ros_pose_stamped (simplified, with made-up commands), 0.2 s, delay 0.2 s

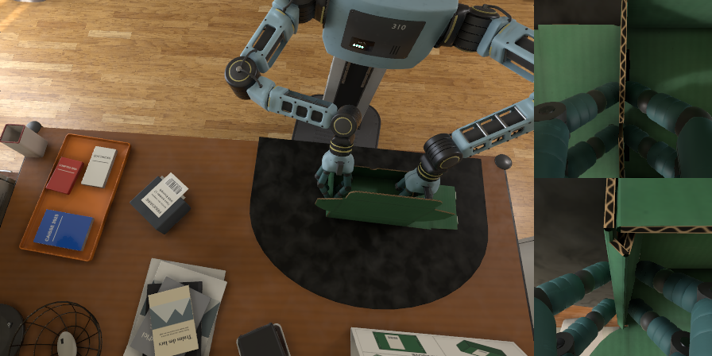R 536 -32 61, 59 7 -81, -13 99 0, 14, tips 18 -14 127, 19 16 128, -19 11 133, -19 -12 133. L 499 195 30, 27 2 -96, 10 -99 0, 0, tips 19 5 130, 19 -7 130, -19 -8 126, -19 6 127. Base. Camera 859 -129 980, -33 -10 -94, -24 97 -2
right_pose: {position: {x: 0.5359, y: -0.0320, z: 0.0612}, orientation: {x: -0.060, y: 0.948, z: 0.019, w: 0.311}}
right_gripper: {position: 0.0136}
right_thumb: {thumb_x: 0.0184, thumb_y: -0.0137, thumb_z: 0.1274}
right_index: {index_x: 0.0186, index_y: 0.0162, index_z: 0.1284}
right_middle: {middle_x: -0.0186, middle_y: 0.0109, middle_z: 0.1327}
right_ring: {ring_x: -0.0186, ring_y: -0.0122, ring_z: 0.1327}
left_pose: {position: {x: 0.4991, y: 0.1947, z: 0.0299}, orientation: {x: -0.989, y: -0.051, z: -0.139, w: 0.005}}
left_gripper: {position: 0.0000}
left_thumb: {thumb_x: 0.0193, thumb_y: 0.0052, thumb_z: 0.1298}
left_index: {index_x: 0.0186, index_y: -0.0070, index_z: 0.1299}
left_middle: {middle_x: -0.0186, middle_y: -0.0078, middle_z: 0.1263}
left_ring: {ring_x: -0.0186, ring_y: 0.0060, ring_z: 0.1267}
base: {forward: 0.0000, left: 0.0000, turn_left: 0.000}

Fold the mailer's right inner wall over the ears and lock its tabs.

right_pose: {position: {x: 0.5295, y: -0.0326, z: 0.0372}, orientation: {x: -0.065, y: 0.988, z: 0.007, w: 0.141}}
right_gripper: {position: 0.0000}
right_thumb: {thumb_x: 0.0184, thumb_y: -0.0092, thumb_z: 0.1278}
right_index: {index_x: 0.0186, index_y: 0.0131, index_z: 0.1270}
right_middle: {middle_x: -0.0186, middle_y: 0.0080, middle_z: 0.1320}
right_ring: {ring_x: -0.0186, ring_y: -0.0057, ring_z: 0.1305}
left_pose: {position: {x: 0.4992, y: 0.1949, z: 0.0289}, orientation: {x: -0.989, y: -0.051, z: -0.137, w: 0.005}}
left_thumb: {thumb_x: 0.0186, thumb_y: -0.0182, thumb_z: 0.1155}
left_index: {index_x: 0.0186, index_y: 0.0298, index_z: 0.1001}
left_middle: {middle_x: -0.0186, middle_y: 0.0062, middle_z: 0.1189}
left_ring: {ring_x: -0.0186, ring_y: -0.0084, ring_z: 0.1189}
base: {forward: -0.0001, left: 0.0000, turn_left: 0.001}
